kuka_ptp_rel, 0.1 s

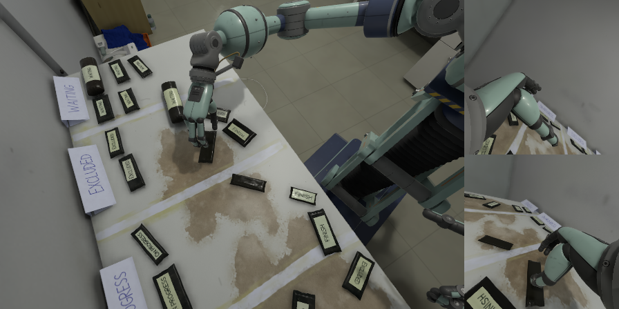R joints 19 63 -4 88 95 -64 -24, 546 -449 79, 9 29 -95, 89 40 20, 55, tips 15 12 124, 23 81 125, 6 81 125, -10 40 66. L joints 10 13 -28 146 -1 -60 91, 460 20 230, 48 -86 -17, -87 -44 -20, 96, tips 15 12 123, 21 -106 124, 4 -106 125, -13 -107 122. Torso joints 276. Camera 691 -189 577, -28 -31 -91, -74 67 0

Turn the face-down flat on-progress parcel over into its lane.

R: PTP_REL {A1 3.72, A2 -1.44, A3 -3.09, A4 -1.45, A5 -2.24, A6 -1.92, A7 -2.40}
R: GRIP(54.8)
